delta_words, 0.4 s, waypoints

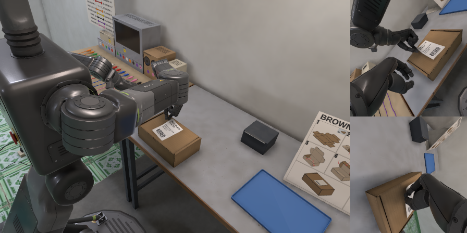R 8 652 826, -29 89 -36, 93 18 -32, 0, tips 12 38 123, 19 48 125, 6 44 68, -10 41 61, -22 40 55. L -149 608 839, 6 100 0, -94 5 -33, 8, tips 15 -35 124, 24 -58 125, 6 -58 125, -10 -41 66, -21 -39 60. Base. Camera 1555, 3 61 79, 100 -6 0

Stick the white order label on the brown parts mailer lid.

R left 2 down 5 away 4 tipaway 0 open 1t501503499i500504500m500500500r500500500l500500500 L right 52 down 16 near 49 tipaway 3 cw 5 tipright 9 open 1t500500500i500499500r500500500l500500500 B500500500
